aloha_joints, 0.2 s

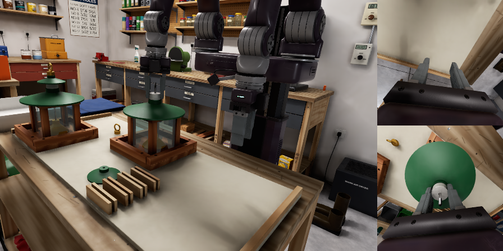R joints -8 16 41 99 -1 24 -35, 393 -144 1017, -1 -1 -100, -70 72 0, 36. L joints 2 36 23 106 1 15 97, 412 201 972, 0 0 -100, -99 -16 0, 52. Torso joints 845. Base. Camera 936 459 1175, -73 -61 -31, -65 76 7
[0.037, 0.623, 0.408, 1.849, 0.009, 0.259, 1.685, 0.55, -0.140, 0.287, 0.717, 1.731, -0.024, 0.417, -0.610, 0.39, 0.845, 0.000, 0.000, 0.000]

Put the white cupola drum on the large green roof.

[0.037, 0.623, 0.408, 1.849, 0.009, 0.259, 1.685, 0.55, -0.140, 0.288, 0.716, 1.730, -0.024, 0.419, -0.610, 0.49, 0.845, 0.000, 0.000, 0.000]
